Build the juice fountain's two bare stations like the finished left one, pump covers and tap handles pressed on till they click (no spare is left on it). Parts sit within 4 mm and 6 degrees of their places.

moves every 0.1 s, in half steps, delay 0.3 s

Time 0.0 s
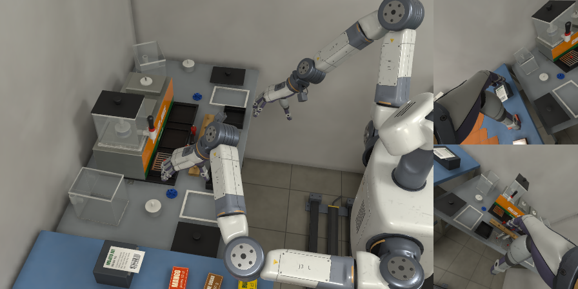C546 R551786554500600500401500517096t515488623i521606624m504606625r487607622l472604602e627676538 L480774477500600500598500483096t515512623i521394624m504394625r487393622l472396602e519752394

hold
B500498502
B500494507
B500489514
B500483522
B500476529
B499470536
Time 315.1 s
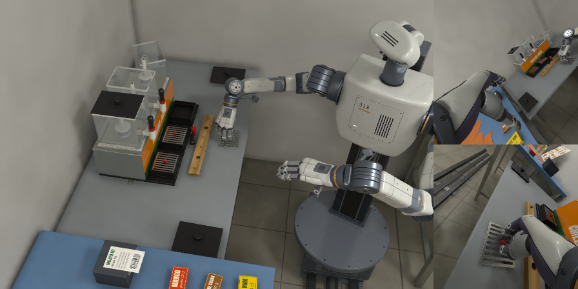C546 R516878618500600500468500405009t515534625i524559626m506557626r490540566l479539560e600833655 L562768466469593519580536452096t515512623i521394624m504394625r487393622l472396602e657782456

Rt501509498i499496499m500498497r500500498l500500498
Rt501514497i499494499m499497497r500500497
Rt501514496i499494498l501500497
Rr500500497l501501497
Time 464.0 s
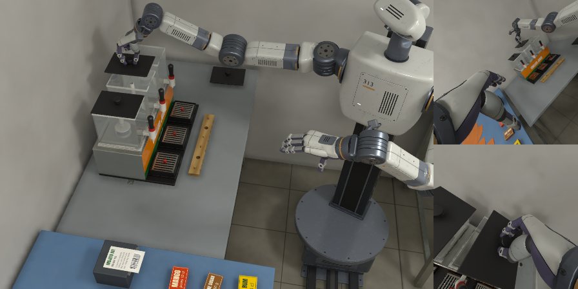C546 R417782624500600497402501519020t515529624i524563626m506564625r490543556l478542551e517766620 L564752476469593519580536452096t515512623i521394624m504394625r487393622l472396602e659765466

hold
R501500497
hold
hold
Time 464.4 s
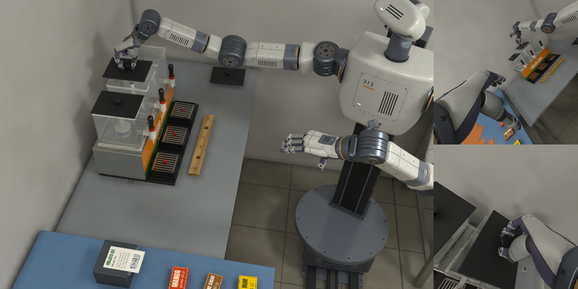C546 R415788624500600497402500519020t515529624i524563626m506564625r490543556l478542551e517767619 L564752476469593519580536452096t515512623i521394624m504394625r487393622l472396602e659765466

hold
R505502496
R508506489499502498500
R511508486e506518513
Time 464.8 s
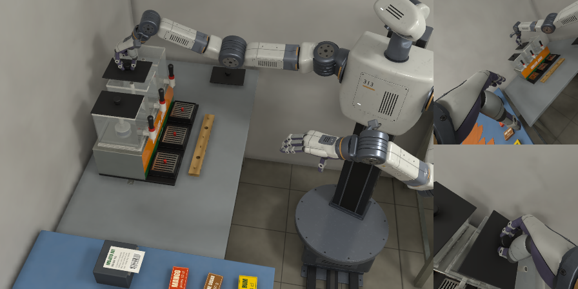C546 R415788624500600497402500519020t515529624i524563626m506564625r490543556l478542551e517767619 L564752475469593519580536452096t515512623i521394624m504394625r487393622l472396602e659765466

R511508486
R512508488
R510508489500502500500
R505510491
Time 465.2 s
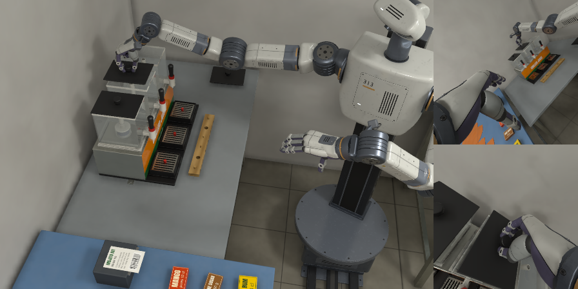C546 R417790622500600497402501520020t515529624i524563626m506564625r490543556l478542551e517770620 L564752475469593519580536452096t515512623i521394624m504394625r487393622l472396602e659765466

R502512495
R501512497
R500512500
R501510502
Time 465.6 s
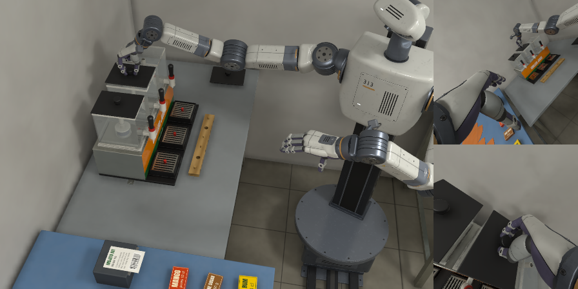C546 R418792620500600497402501520020t515529624i524563626m506564625r490543556l478542551e518773622 L564752476469593519580536452096t515512623i521394624m504394625r487393622l472396602e658766466

R500508500
R500506500
hold
R500504500
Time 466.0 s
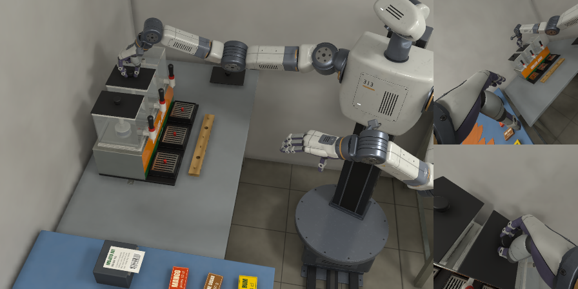C546 R418794620500600497402501520020t515529624i524563625m506564625r490543556l478542551e519775623 L564752476469593519580536452096t515512623i521394624m504394625r487393622l472396602e658766466

R500504500t502509498
hold
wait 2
R500502500t501505499i500497500m500498500
R500500500t499500500i500499500m500499500
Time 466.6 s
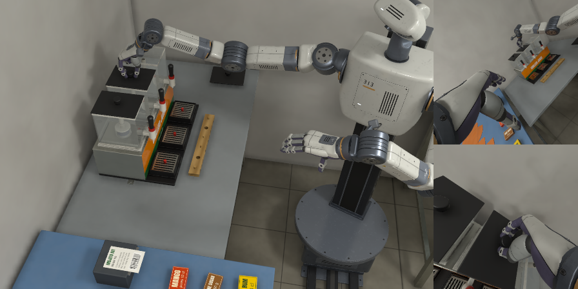C546 R418795620500600497402501520020t515528624i524563626m506564625r490543556l478542551e519775623 L564752475469593519580536452096t515512623i521394624m504394625r487393622l472396602e658766466

Rt500498500i500502500m500502500
Rt500496500i500505500m500505500
Rt500490500i500512500m500511500r500499502l500499501
R500498500i500513500m500512500r500497503l500500503
R501482502t500495500i499511499m500508500r500499505l500499504
R503468501i499503499m500502500r500499503
R511464499i500499500m500499500r500501505l501498505
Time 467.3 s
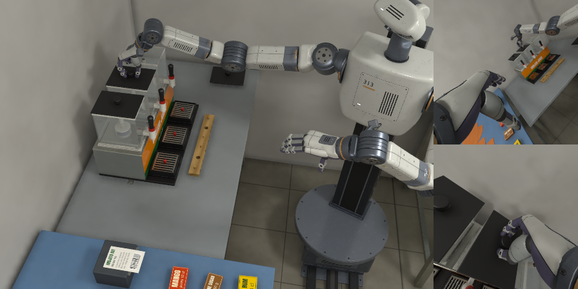C546 R418795620500600497402501520034t515522625i524571626m506571625r490542557l478541552e519775623 L564752475469593519580536452096t515512623i521394624m504394625r487393622l472396602e659766466

R522474494i500497500r500499505l501498503
R541480489r500499505l501499503
R560484487i500499500e519548531
R579484485l500500501e525564524
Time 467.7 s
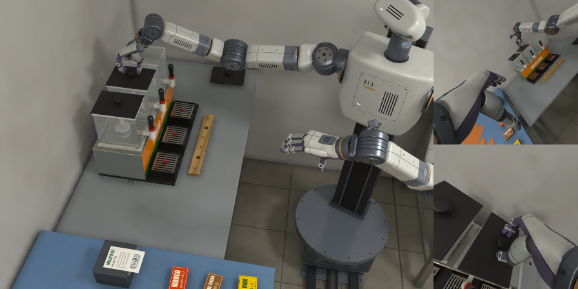C546 R420789620500600497402501520042t514519625i523576625m506575625r490541562l478540557e519773623 L564752475469593519580536452096t515512623i521394624m504394625r487393622l472396602e658766466

R596482483l500500501
R600486488499502498500
R592492498
R575506513497504499500
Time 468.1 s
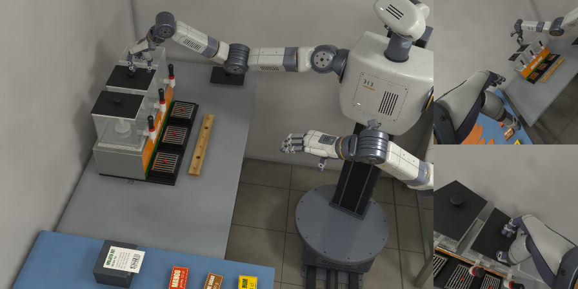C546 R432786617500600497402500521041t515519625i524575625m506575625r490540566l478539559e522782628 L564752476469593519580536452096t515512623i521394624m504394625r487393622l472396602e659765466

R566516526497506499500
R558532543497508499500
R552544559497510499500
R550556574497514499500
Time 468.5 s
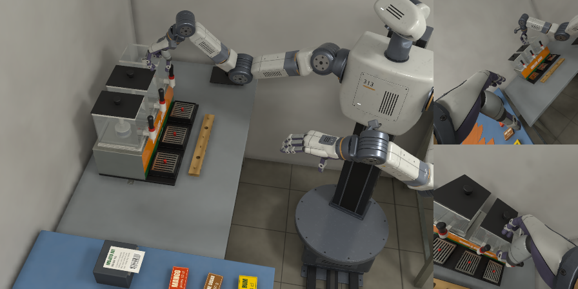C546 R449785617499600496403500523041t515519625i524575625m506575625r490540566l478539559e527795629 L564752475469593519580536452096t515512623i521394624m504394625r487393622l472396602e659765466

R550560583496516502500
R551562584496516502500
R551564584496516502500
R551564584498516501500e557552513
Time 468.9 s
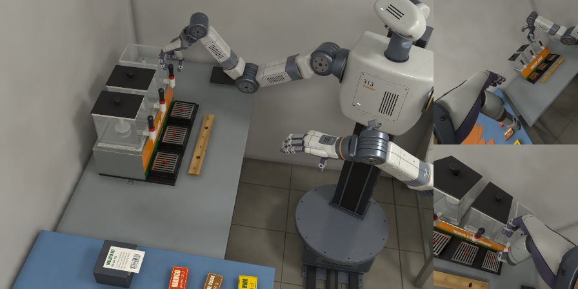C546 R460794630498600494405500531041t515519625i524575625m506575625r490540566l478539559e534807630 L564752475469593519580536452096t515512623i521394624m504394625r487393622l472396602e659765466

R552564586498516501500
R552562586496516502500
R552562586497516504500
R551564584497516504500
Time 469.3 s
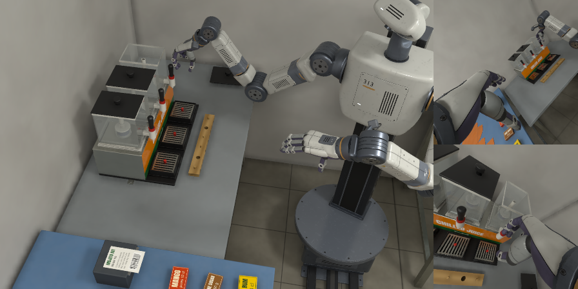C546 R470806646495600491409499541041t515519625i524575625m506575625r490540566l478539559e545819631 L564752475469593519580536452096t515512623i521394624m504394625r487393622l472396602e659765466

R552564586496516502500
R552562586496516502500
R551562584496516502500
R551564584496516502500
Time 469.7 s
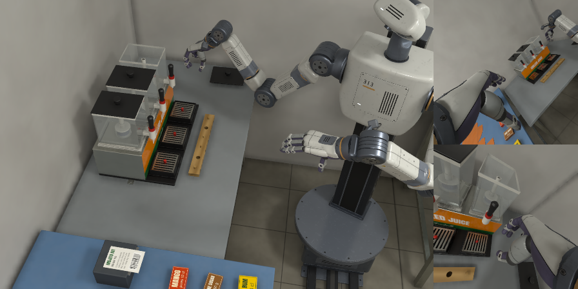C546 R480819663492599489414499551041t515519625i524575625m506575625r490540566l478539559e556827632 L564752475469593519580536452096t515512623i521394624m504394625r487393622l472396602e659765466

R551564584496516502500
R552562586497516504500
R552562586497516504500
R551562584497516504500
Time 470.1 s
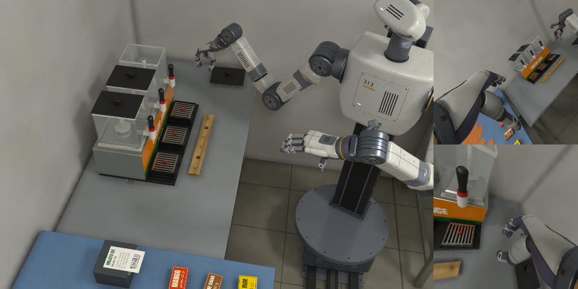C546 R490831680490599487420499560041t515519625i524575625m506575625r490540566l478539559e565832632 L564752475469593519580536452096t515512623i521394624m504394625r487393622l472396602e659766466

R550562583496516502500
R552564586498516501500
R552564586499516503500
R552562586497516504500
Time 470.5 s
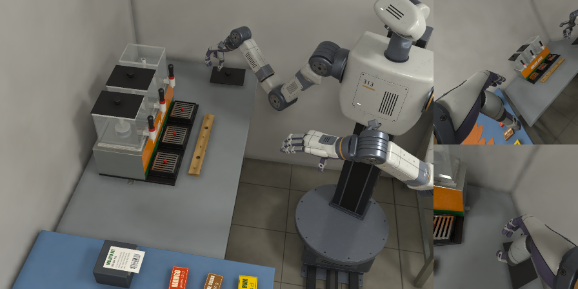C546 R500843697486598486427499568041t515519625i524575625m506575625r490540566l478539559e572834633 L564752476469593519580536452096t515512623i521394624m504394625r487393622l472396602e659766466

R550562583497516504500
R543554573496514502500
R537544560498512501500
R522526538500508500500
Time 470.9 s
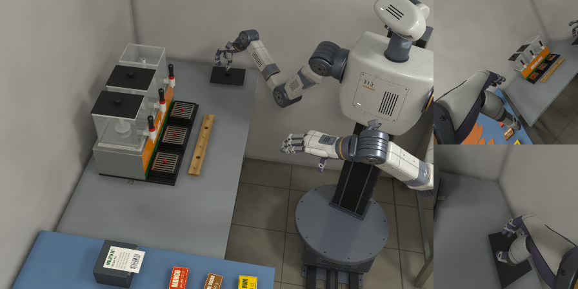C546 R511856714483597485434500576041t515519625i524575625m506575625r490540566l478539559e577834638 L564752475469593519580536452096t515512623i521394624m504394625r487393622l472396602e659766466

R511514519
R503504507
hold
R500500500
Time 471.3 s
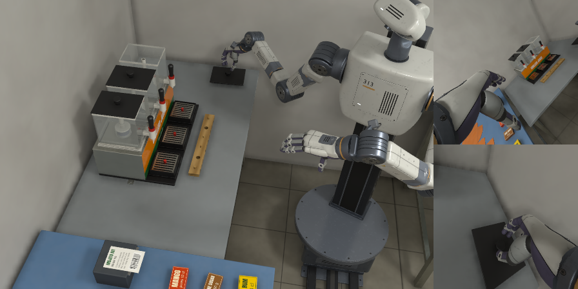C546 R517864725481597485440501580041t515519625i524575625m506575625r490540566l478539559e580832643 L564752476469593519580536452096t515512623i521394624m504394625r487393622l472396602e659766466

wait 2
R499520498501500502500
R496542497
R499556498
R498552501
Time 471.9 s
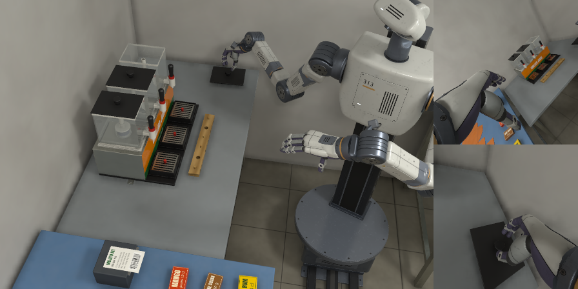C546 R518864725481597485440500580041t515519625i524575625m506575625r490540566l478539559e580832643 L564752476469593519580536452096t515512623i521394624m504394625r487393622l472396602e659765466

R500538500
R500520500
hold
R502504499
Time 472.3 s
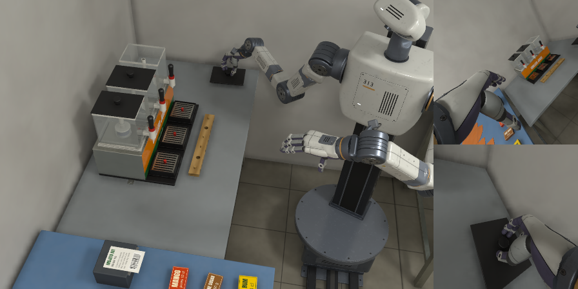C546 R517873725480597486440500580041t515519625i524575625m506575625r490540566l478539559e581833642 L564752476469593519580536452096t515512623i521394624m504394625r487393622l472396602e659765466

hold
hold
Rm500500501
hold
hold
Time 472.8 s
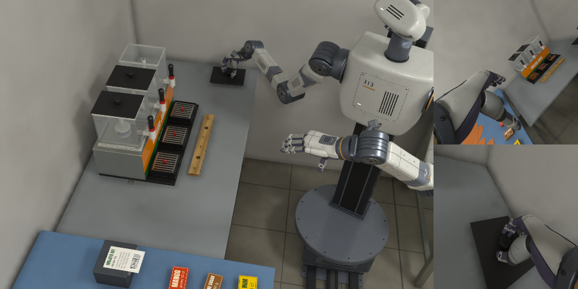C546 R517876725480597486440499580041t515519625i524575625m506574625r490540566l478539559e581833642 L564752475469593519580536452096t515512623i521394624m504394625r487393622l472396602e659765466

Rt500506499i500496500m500496500
Rt500506500m500495500
Ri500496500
Rt500504500i500496500m500496500
Rt500504500i500496500m500496500
Rt500505500i500496500m500496500
Rt500501500i500496500m500496500
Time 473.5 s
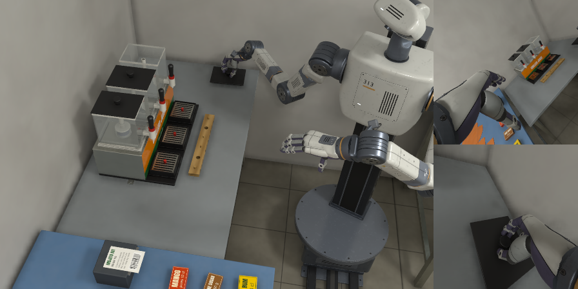C546 R517876725480597486440499580031t515524625i524571625m506570625r490540566l478539559e581833642 L564752475469593519580536452096t515512623i521394624m504394625r487393622l472396602e659766466

Rt500499500i500496500m500496501
Ri500501500m500496501
Ri500501500m500496501
Rt501503499i500499500m499500500
Rt501508498i500496499m500498499r500500499l501500499
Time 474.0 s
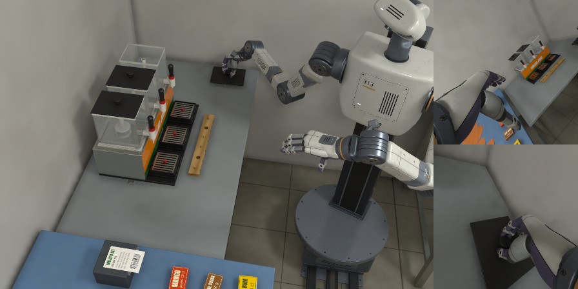C546 R517876725480597486440499580025t515525625i524566625m507565625r490540566l478539559e581833642 L564752475469593519580536452096t515512623i521394624m504394625r487393622l472396602e659765466

Rt501512497i499494499m500497498r500500497l501500497
Rt501510498
R500494500r500500497
R500480500r500500497l501500498
R498466501t500507499i500496499l501501498
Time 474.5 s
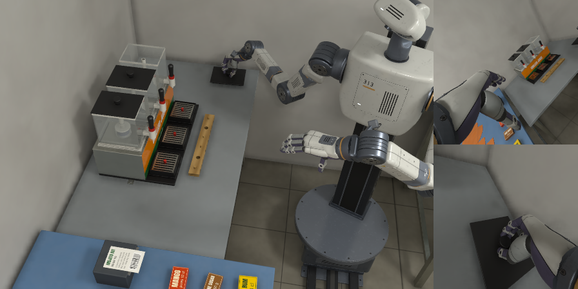C546 R517876725480597486440499580023t515527624i524565625m507564625r490540564l479539558e581833642 L564752475469593519580536452096t515512623i521394624m504394625r487393622l472396602e659765466

R500462500t500506499i500497499m499498499r500500497l500500498
R500470500l500500498
Ri499496499m500497499r500501498l500501498
R500494500t501508498r500501498
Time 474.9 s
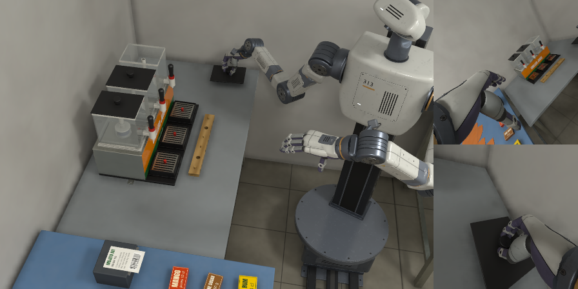C546 R517872725480597486440500580023t515527624i524565625m507564625r490540561l479540555e581833642 L564752476469593519580536452096t515512623i521394624m504394625r487393622l472396602e659765466

R500498500t501509498l500501499
Rr500501498l500501498
R500494500
R500474500t501508498i500495499e492498502
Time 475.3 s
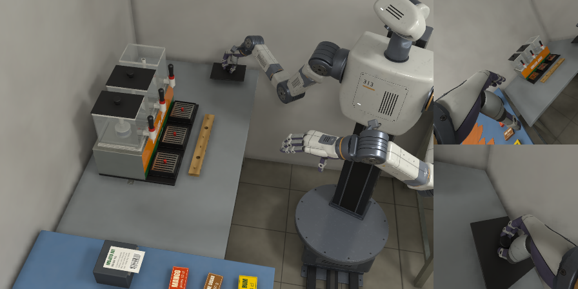C546 R517869725480597486440500580022t514527624i524565625m506564625r490541559l479541553e581833642 L564752476469593519580536452096t515512623i521394624m504394625r487393622l472396602e659765466

R500448500r499501499e491494504
R496420497e490490511
R495398494e489486519
R487386486
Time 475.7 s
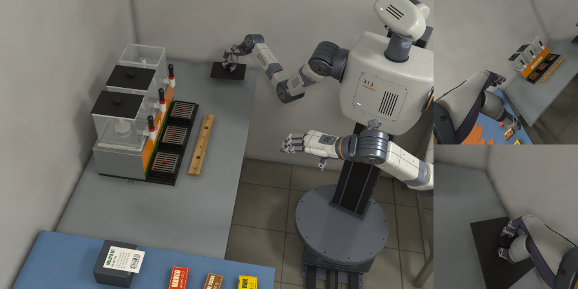C546 R517866725480597486440500580022t515527624i524565625m507564625r490541557l478541551e581833642 L564752476469593519580536452096t515512623i521394624m504394625r487393622l472396602e659766466

R480388476
R469390466
R462396456
R453406447498500501500
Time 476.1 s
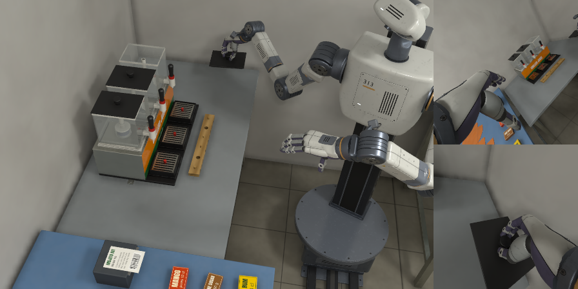C546 R516846723480597486440499580022t515527624i524565626m507564625r490542557l478542551e579830645 L564752476469593519580536452096t515512623i521394624m504394625r487393622l472396602e659766466

R447416439
R442424433
R437430428
R434434425500502500500
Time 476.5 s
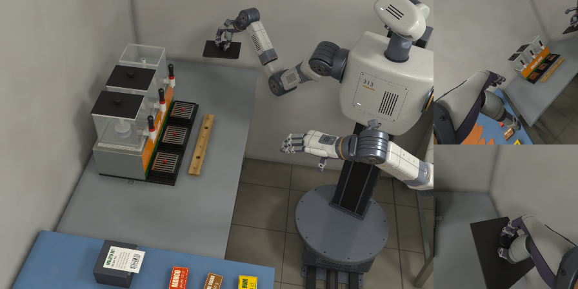C546 R507827714480597486440500580022t515527624i524565626m507564625r490542557l478542551e573827647 L564752476469593519580536452096t515512623i521394624m504394625r487393622l472396602e659765466

R434438427
R434438425
R434436425499500503500
R434436425
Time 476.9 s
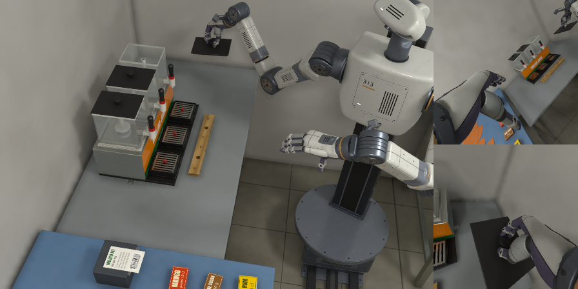C546 R495813700480597486441500581022t515527624i524565626m507564625r490542557l478542551e564823646 L564752476469593519580536452096t515512623i521394624m504394625r487393622l472396602e659765466

R434438427
R434436425
R434438425
R434436427500502500500
